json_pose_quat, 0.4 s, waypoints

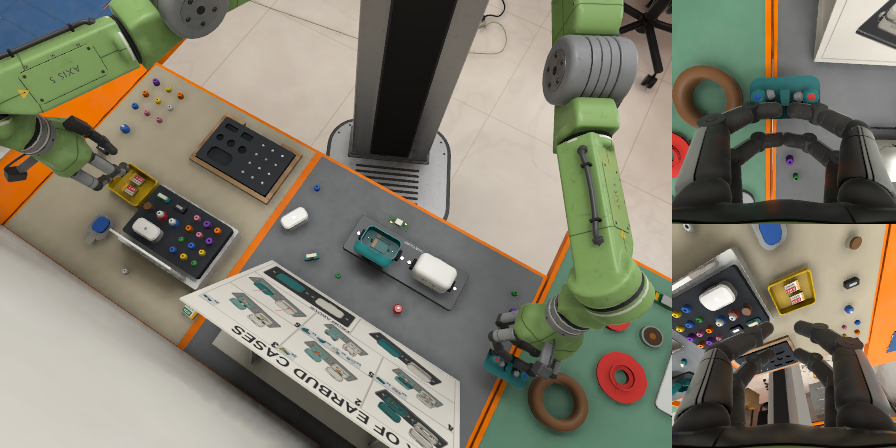R 413 -549 153, -24 15 -96, -73 -68 7, 22, tips 18 -19 147, 18 19 147, -18 19 146, -18 -19 147. L 651 196 64, 28 -13 -95, -43 -90 0, 4, tips 19 10 131, 18 -10 131, -18 -6 130, -18 6 130. Base. Camera 741 -102 853, -35 -4 -94, -11 99 0
{"right": {"position": [0.413, -0.549, 0.153], "rotation": [0.020, -0.907, 0.397, 0.139], "gripper": 0.022, "thumb": [0.018, -0.019, 0.147], "index": [0.018, 0.019, 0.147], "middle": [-0.018, 0.019, 0.146], "ring": [-0.018, -0.019, 0.147]}, "left": {"position": [0.651, 0.196, 0.064], "rotation": [0.035, 0.964, -0.216, 0.153], "gripper": 0.004, "thumb": [0.019, 0.010, 0.131], "index": [0.018, -0.010, 0.131], "middle": [-0.018, -0.006, 0.130], "ring": [-0.018, 0.006, 0.130]}, "base": [0.000, 0.000, 0.000]}

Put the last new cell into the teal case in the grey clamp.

{"right": {"position": [0.471, -0.514, 0.153], "rotation": [-0.009, -0.720, 0.689, 0.086], "index": [0.018, 0.018, 0.146], "middle": [-0.018, 0.018, 0.146], "ring": [-0.018, -0.020, 0.147]}, "left": {"gripper": 0.000, "thumb": [0.019, 0.007, 0.129], "index": [0.021, -0.004, 0.127], "middle": [-0.018, -0.002, 0.128], "ring": [-0.018, 0.002, 0.127]}}
